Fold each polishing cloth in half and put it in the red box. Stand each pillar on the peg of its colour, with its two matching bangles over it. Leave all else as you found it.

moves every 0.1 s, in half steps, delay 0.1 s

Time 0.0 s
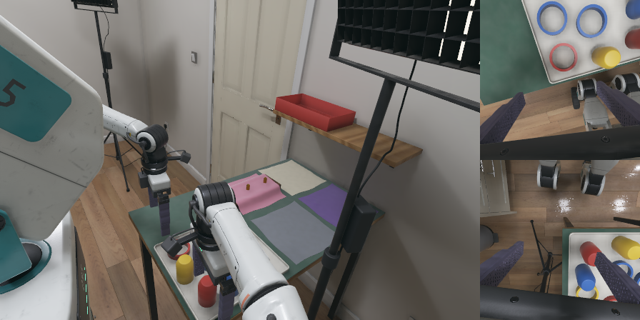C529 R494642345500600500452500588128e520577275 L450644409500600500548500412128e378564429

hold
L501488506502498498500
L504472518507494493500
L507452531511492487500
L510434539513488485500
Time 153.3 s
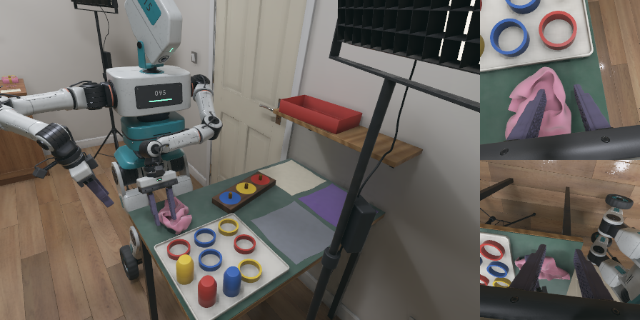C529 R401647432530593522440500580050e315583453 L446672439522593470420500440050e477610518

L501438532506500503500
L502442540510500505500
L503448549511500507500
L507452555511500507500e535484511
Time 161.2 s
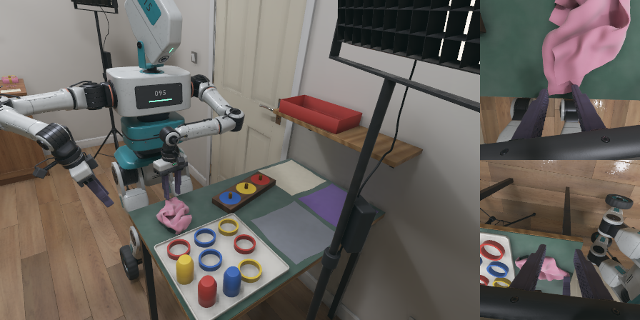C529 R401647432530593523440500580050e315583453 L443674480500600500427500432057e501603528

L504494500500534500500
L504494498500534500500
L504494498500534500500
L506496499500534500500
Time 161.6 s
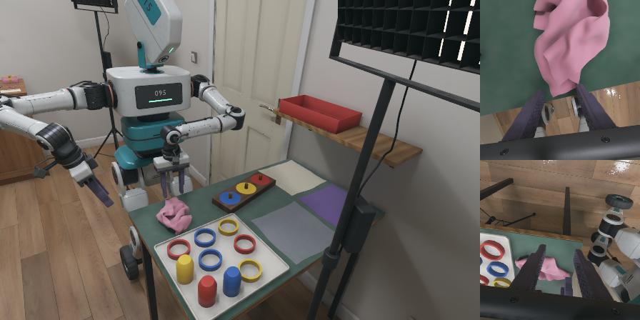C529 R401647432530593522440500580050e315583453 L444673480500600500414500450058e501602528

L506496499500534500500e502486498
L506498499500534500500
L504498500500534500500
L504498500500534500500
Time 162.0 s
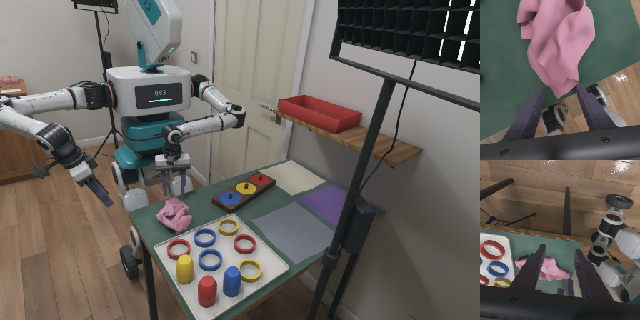C529 R401647432530593522440500580050e315583453 L445672480500600500403500474058e502600528

L504498498500534500500
L504500498500534500500
L506502499500534500500
L506502499500534500500
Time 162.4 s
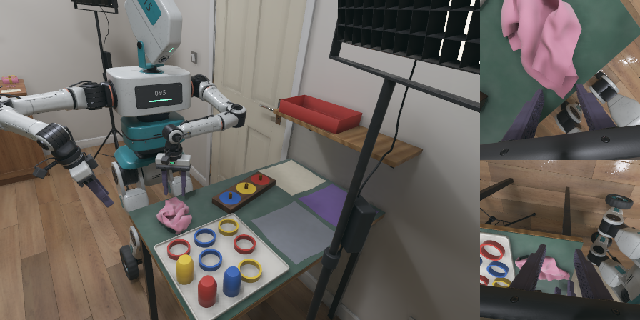C529 R401647432530593522440500580050e315583453 L446672479500600501400500500058e503599528

L504502498500534500500
L504502498500534500500
L504502498500534500500
L504502500500534500500
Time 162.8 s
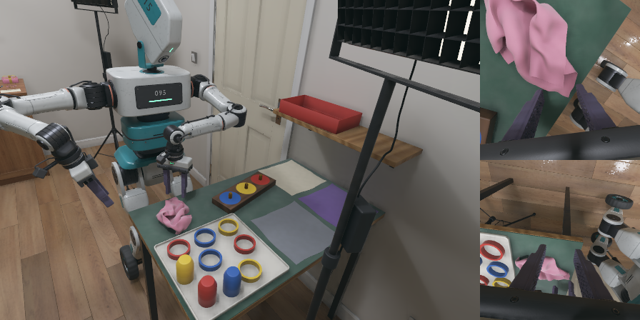C529 R401647432530593522440500580050e315583453 L447672479500600501404500527058e503599528

L504504500500534500500
L504504498500534500500e500490498
L504504498500534500500
L502502498500534500500
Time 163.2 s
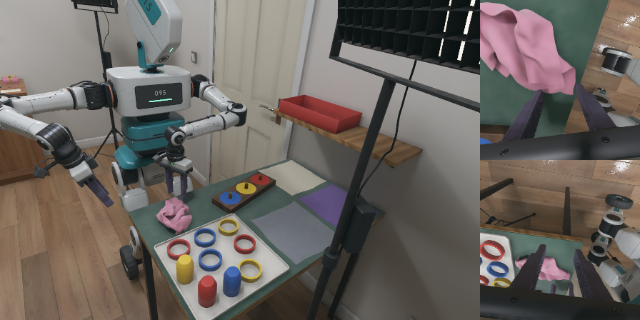C529 R401647432530593522440500580050e315583453 L448673479500600501414500551058e504598528

L504502500500534500500
L504502500500526500500
L502502500500518500500
hold
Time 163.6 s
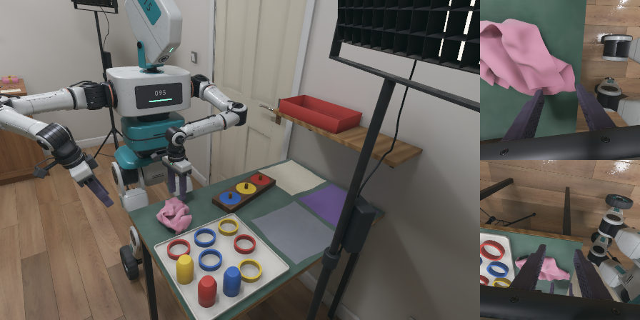C529 R401647432530593522440500580050e315583453 L449673479500600501428499570058e504597529

hold
L500500500498500500500
hold
L500500500500500500500
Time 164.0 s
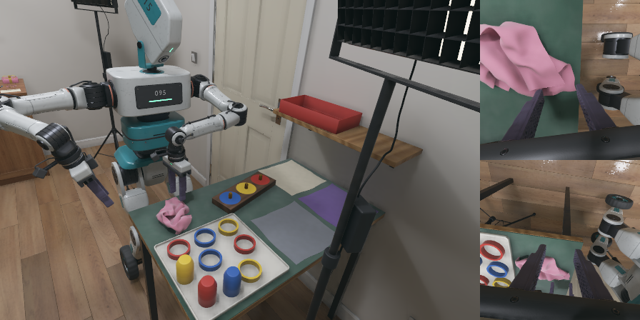C529 R401647432530593522440500580050e315583453 L449673479500600500429500571058e504597529

L500502500
L502506500
L506514501
L508522499
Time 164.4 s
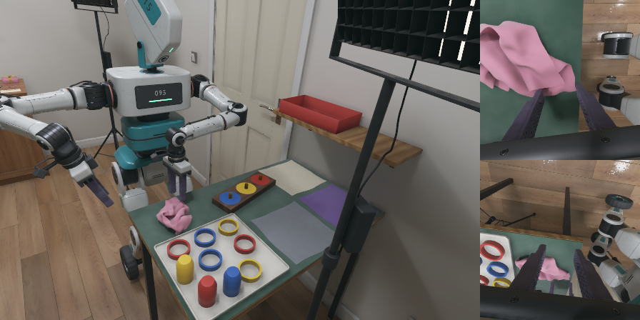C529 R401647432530593522440500580050e315583453 L449675479500600500429500571058e504598529

L508524499
L504520498
L500516500
hold
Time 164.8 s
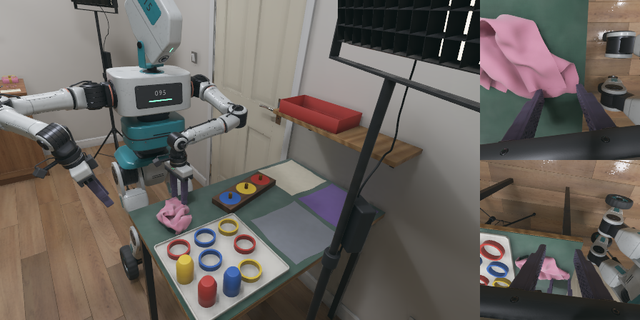C529 R401647432530593522440500580050e315583453 L450679479500600500429500571058e504600529

hold
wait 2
L500502500
L500504500
L500504500
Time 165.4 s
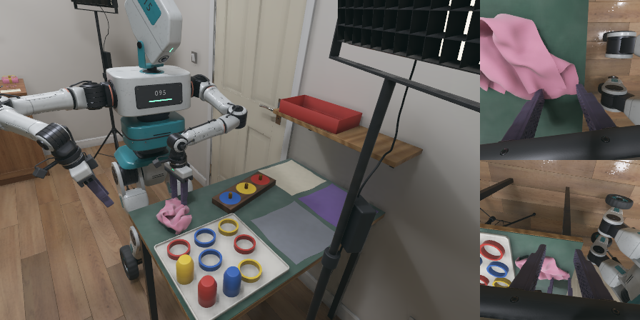C529 R401647432530593522440500580050e315583453 L450680479500600500429500571058e504601529

L500504500
L500504500
L500504500
hold
L500506500
hold
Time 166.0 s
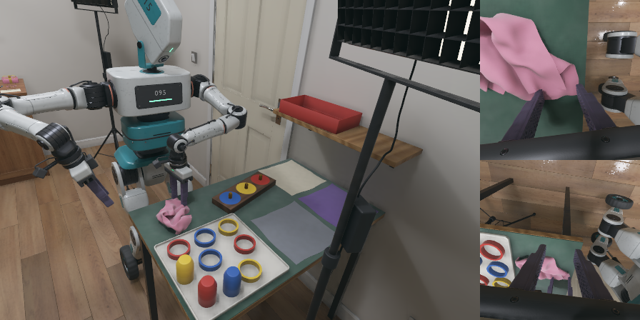C529 R401647432530593522440500580050e315583453 L450681479500600500429500571058e504601529

hold
L502506500500500500490
L502506500500500500490
L500506500502500500490
hold
L500504502500500500490
L500506502500500500490
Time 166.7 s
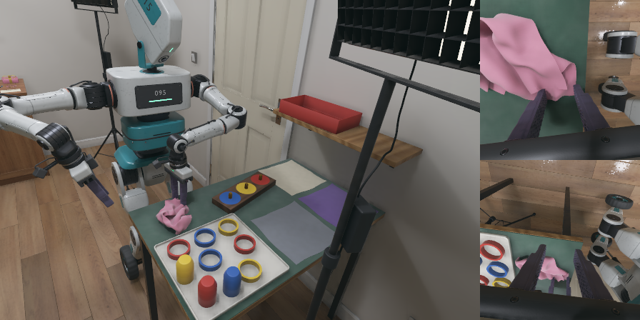C529 R401647432530593522440500580050e315583453 L450681478500600500429500571049e504601529

L500506500502500500490
hold
L500506502500500500490
L500506502500500500490
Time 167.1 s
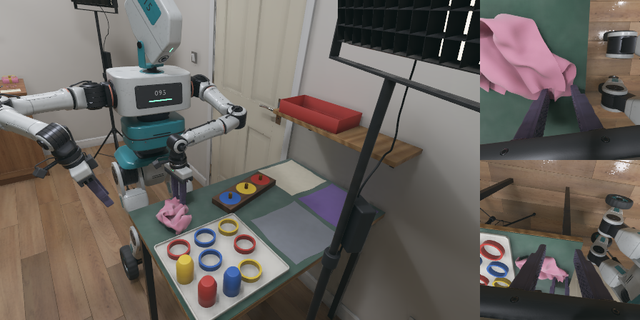C529 R401647432530593522440500580050e315583453 L450681478500600500429500570030e504601529

L500506502502500500490
L500506502502500500490
L500506502500500500490
hold
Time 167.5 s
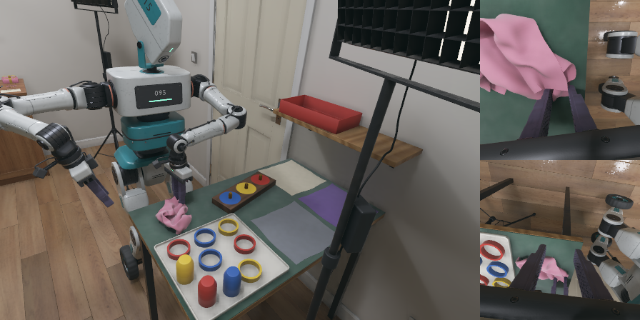C529 R401647432530593522440500580050e315583453 L450681478500600500429500570029e504601529

hold
L502506502502500500490
L502506502502500500490
L500506502500500500490
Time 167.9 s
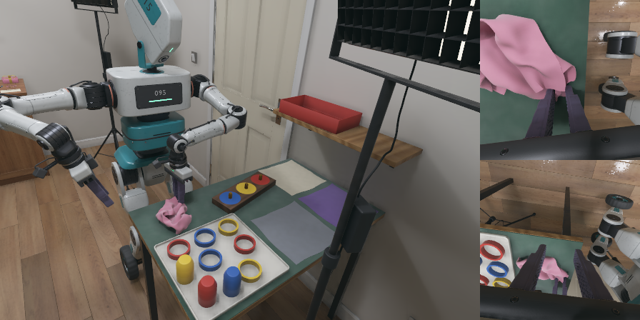C529 R401647432530593522440500580050e315583453 L450681478500600500429500571019e504601529

hold
hold
L502506502502500500494
L502506502502500500494
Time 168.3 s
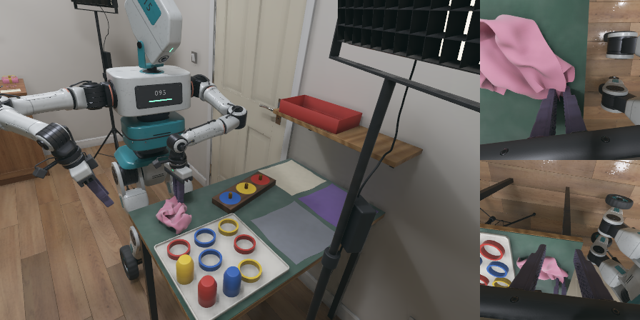C529 R401647432530593522440500580050e315583453 L450681479500600500429500571010e504601529

L502506500502500500495
L502506500500500500495
L502506502500500500495
hold
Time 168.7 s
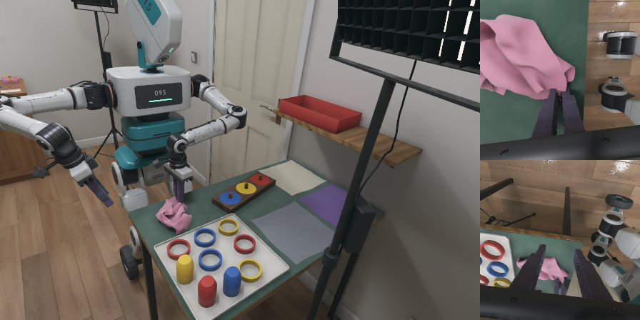C529 R401647432530593522440500580050e315583453 L450680478500600500429500571009e504601529

L502504502
hold
L502506500
hold
hold
L502504502
hold
hold
L502506500
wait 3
L502500500
hold
L502500500
L500498502
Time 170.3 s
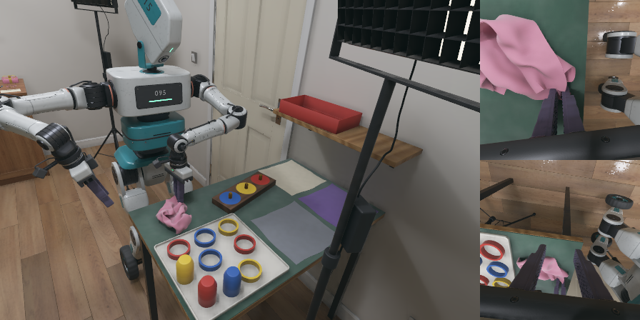C529 R401647432530593523440500580050e315583453 L450680479500600500429500571009e504601530

hold
hold
hold
L500492498
L500484498
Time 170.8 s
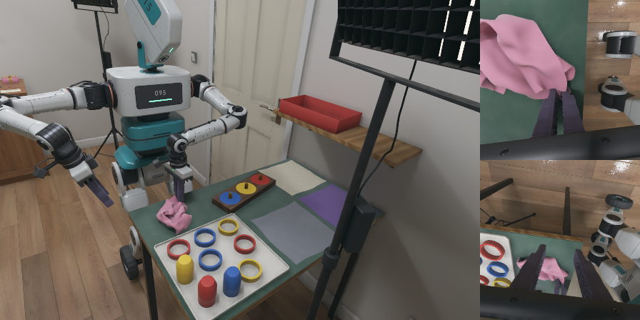C529 R401647432530593522440500580050e315583453 L450680479500600500429500571009e504601530

L500474500
L500470500
L500468498
L500468498
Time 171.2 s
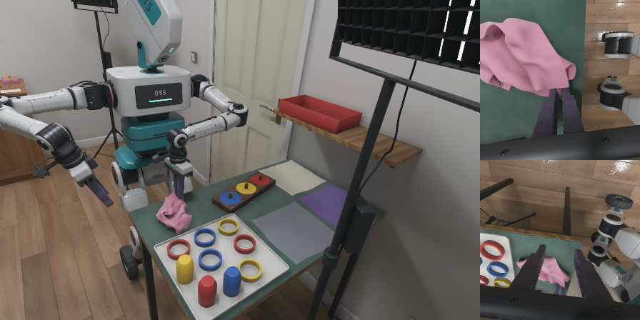C529 R401647432530593522440500580050e315583453 L450674479500600500429500571009e505599529

L498466498
L500466500
L500468500
L500468498
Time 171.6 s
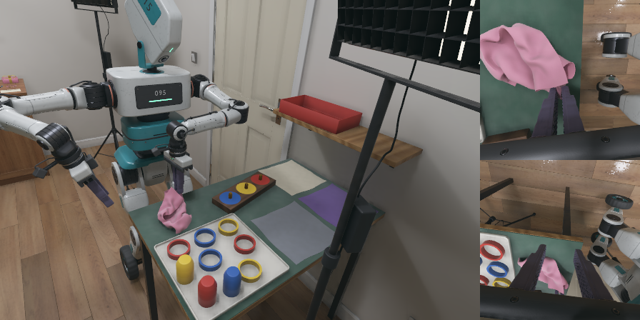C529 R401647432530593522440500580050e315583453 L450666478500600500429500571009e505595529

L500468498
L498468498
L498474500
L500484500
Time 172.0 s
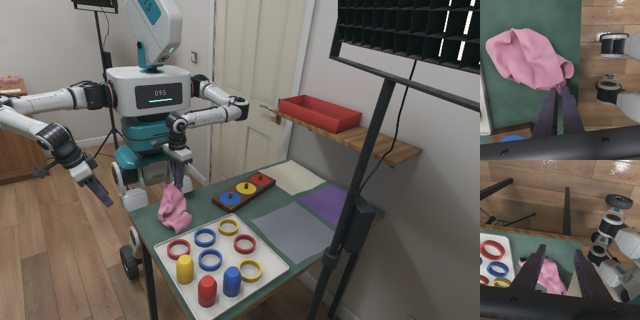C529 R401647432530593523440500580050e315583453 L450660478500600500429500571009e505592529

L500492500
hold
hold
hold
R500500500502500498500 L502486496500506500500
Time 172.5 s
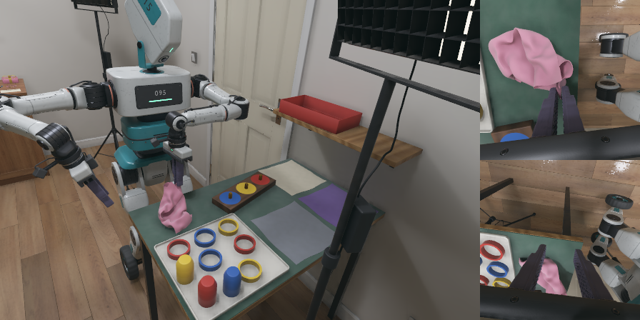C529 R401647432530593522440500580050e315583453 L450658478500600500429500571009e505591529

R500500500505500494500 L505468492500514500500
R498500498507500489500 L507450489500520500500e500466498
R498500498511500487500 L509442487500524500500
R498500498511500487500 L509436485500524500500
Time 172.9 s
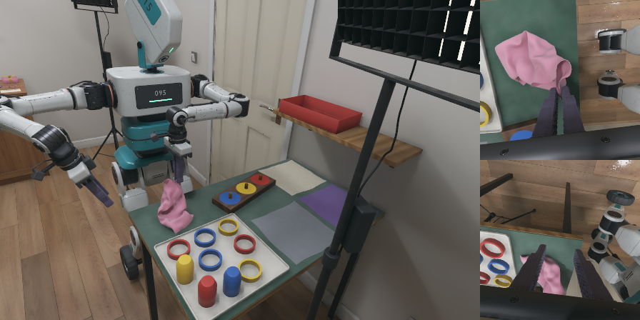C529 R401647432534590525440500580050e314584454 L451652476500600500436500577009e505587528

R500498500509500487500 L509436485500526498500
R498498500509500485500 L507440487498528498500
R498498498511500485500 L507446489496528500500
R500500498511500487500 L507454491494530499500
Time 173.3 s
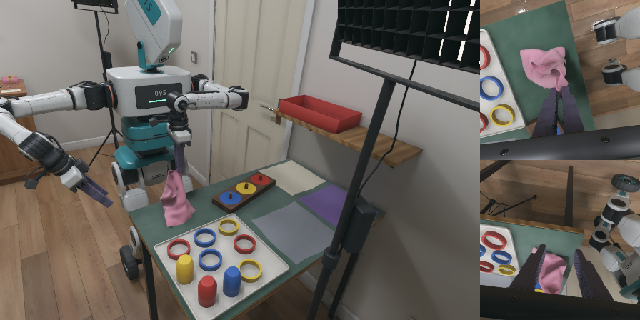C529 R400646431545583533440500580050e311585456 L453636473500600499455501589009e504579528

R500500500511500487500 L507460493492532499500
R500500500511500487500 L505462492492534499500
R500500498509500487500 L505464492492534497500
R502500498509500485500 L507464493492532497500
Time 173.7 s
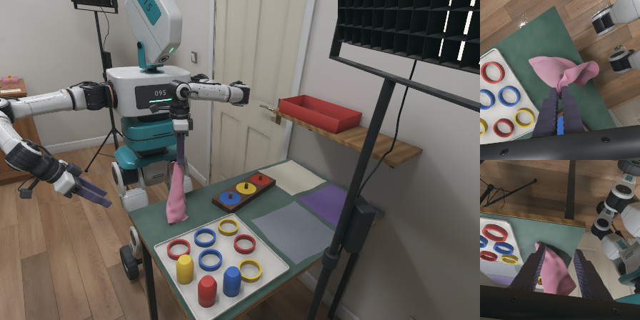C529 R400646431553575540440499580050e311587456 L454627471500600493479506598009e505575529

R502500500511500485500 L507462495492532499500e509482511
R504500500511500487500 L505462494492534499500e509478513
R504500500509500487500 L505464494492534499500
R504502500509500487500 L505466494492532499500
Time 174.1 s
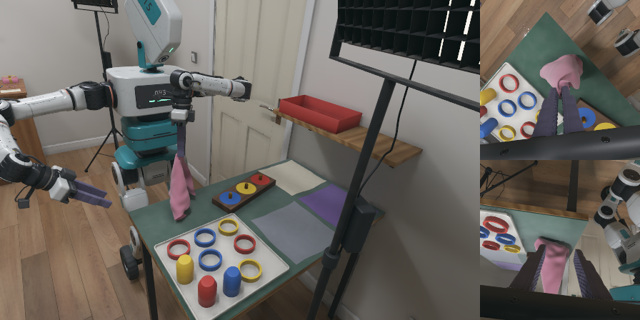C529 R401646431560565546440500580050e312588455 L455619470499599487504513599009e506571531

R504500500511500487500 L505466494490532499500
R506502501511500485500 L504466496490532501500
R506502501509500485500 L504466496492534503500
R506502501509500487500 L504466498491534505500
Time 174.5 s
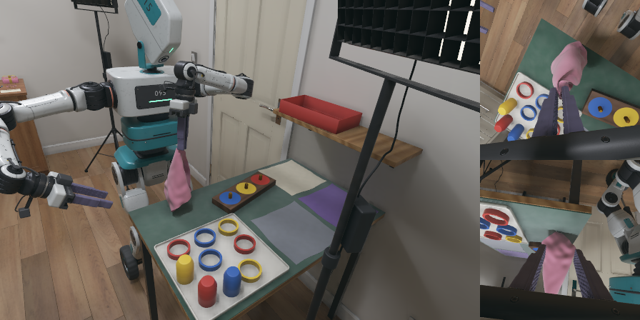C529 R402647431567554551440500580050e313590454 L456612469494598481529520594009e509570534

R506500501511500487500 L502468498491532505500
R506502501511500487500 L502470498491532505500
R504502498511500487500 L502470498491532505500
R504502500511500487500 L504470500491532505500
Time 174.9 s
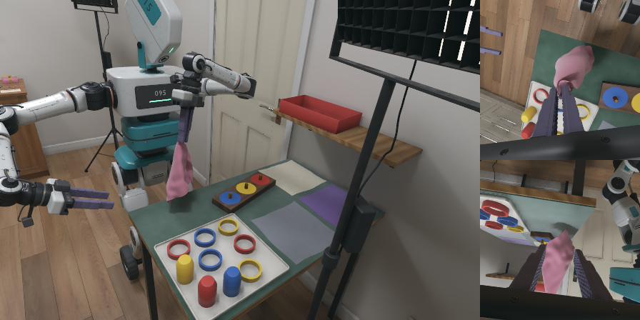C529 R403647431571544554440500580050e315592453 L457605468486596477548526584009e511570536

R506502501509500487500 L504470500491532505500
R504500500507500489500 L504476500494526503500
R504500498505502492500 L502484500496516502500
R502500500502502496500 L500492500498508502500
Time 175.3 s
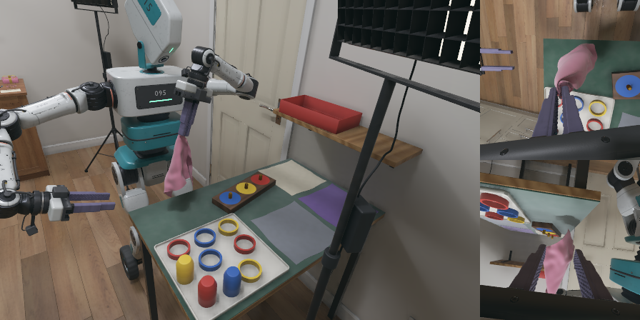C529 R404647431575533557439500580050e318595452 L458599468477594476565533569008e513571538

R500500500
hold
hold
hold
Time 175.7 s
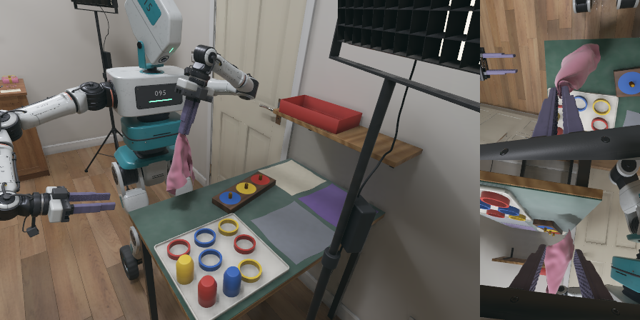C529 R404647431576531557440500580050e318596452 L458598468476594476567534566008e513571538

hold
hold
hold
hold
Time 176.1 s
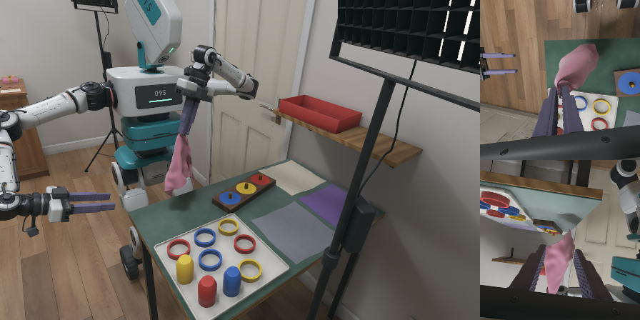C529 R404647431576531557440500580050e318596452 L458598468476594476567534566008e513571538

hold
hold
hold
hold
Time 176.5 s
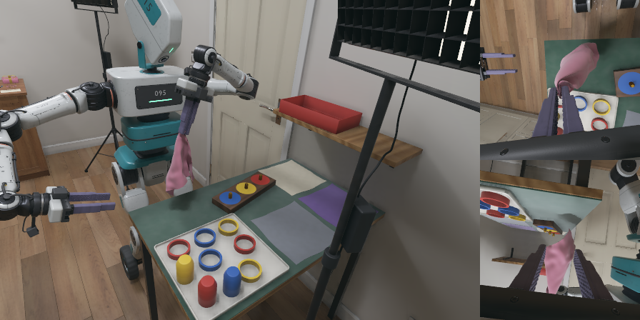C529 R404647431576531557440500580050e318596452 L458598468476594476567534566008e513571538

hold
hold
hold
hold
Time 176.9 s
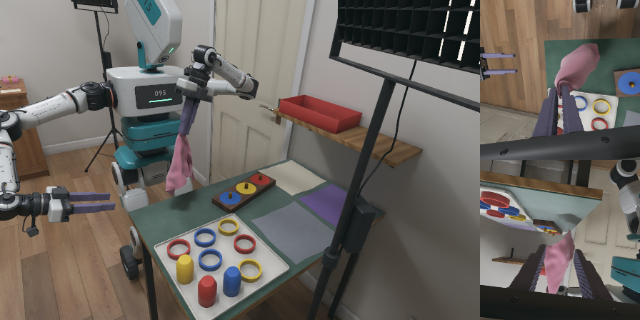C529 R404647431576531557440500580050e318596452 L458598468476594476567534566008e513571538

hold
hold
hold
hold
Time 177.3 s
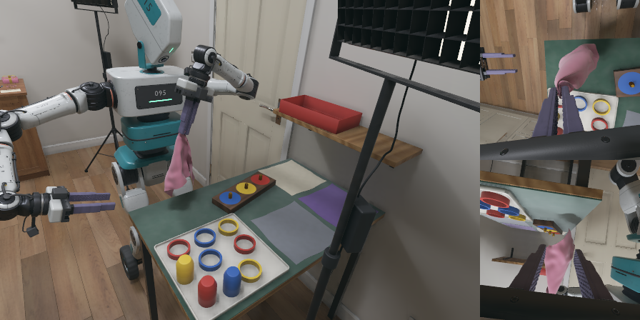C529 R404647431576532557440500580050e318596452 L458598468476594476567534566008e513571538

hold
hold
hold
hold
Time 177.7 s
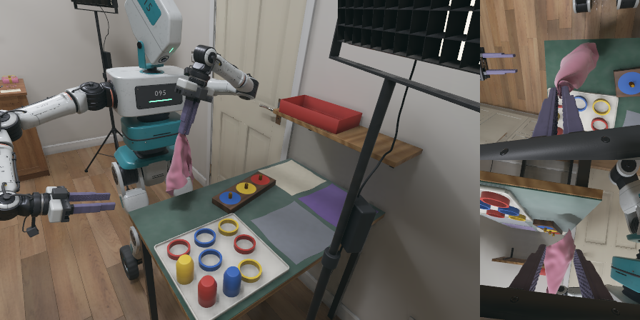C529 R404647431576532557440500580050e318596452 L458598468476594476567534566008e513571538

hold
hold
hold
hold
